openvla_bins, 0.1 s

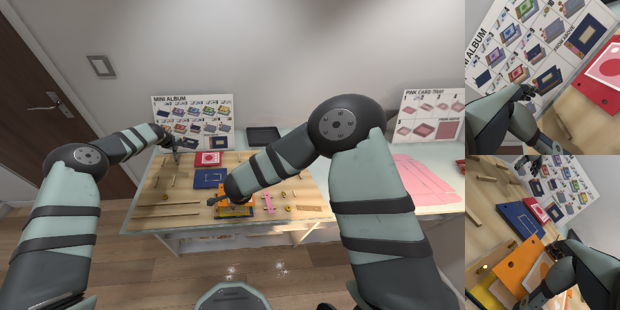R -2 153 613, -1 70 72, -7 -71 70, 81, tips 13 -19 99, 18 93 102, 3 86 105, -10 89 102. L -266 -18 769, -1 70 72, 7 72 -69, 81, tips 12 23 96, 18 -101 97, 4 -102 98, -11 -102 94. Base. Camera 615, 0 -71 -71

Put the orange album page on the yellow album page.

125 130 126 128 128 128 255 128 128 128 128 128 128 128 128 128 128 128 128 128 128 128 128 128 128 255 128 128 128 128 128 128 128 128 128 128 128 128 128 128 128
